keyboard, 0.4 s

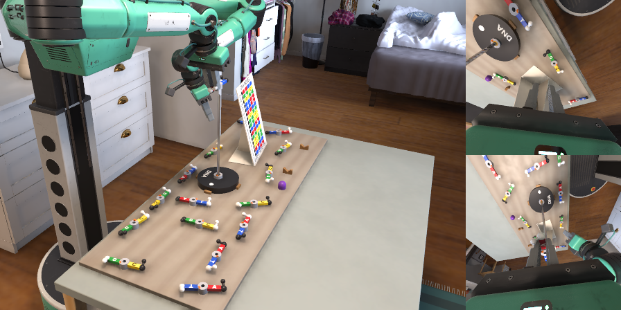R -43 413 1173, 17 93 33, -89 0 45, 11. L -64 589 1367, 34 93 11, -31 1 95, 21. Base. Camera 770, 1 48 88, 100 -3 0

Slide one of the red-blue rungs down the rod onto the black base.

R> d3 f8 w9 q1 x11
